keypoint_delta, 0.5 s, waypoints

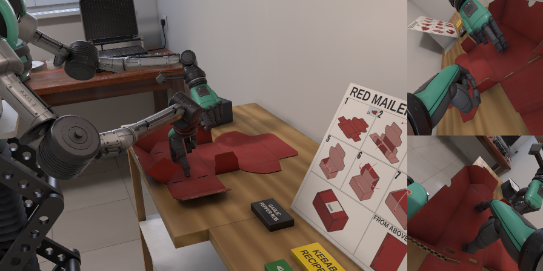R -99 528 1146, 6 100 3, -28 -2 96, 96, tips 15 -8 122, 24 103 125, 6 105 125, -10 40 66, -22 39 59. L -26 500 1317, 11 99 3, -34 1 94, 0, tips 17 -35 107, 19 -55 108, 6 -43 74, -10 -40 66, -21 -39 59. Base. Camera 543, -3 36 93, 100 8 0

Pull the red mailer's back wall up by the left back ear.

R500510501498500503498502494t497502500i499501500m500504501r500500500l500500499 L488492496497501505500501496t501492495i502510495m500500497r500500497l500500498 B500500500
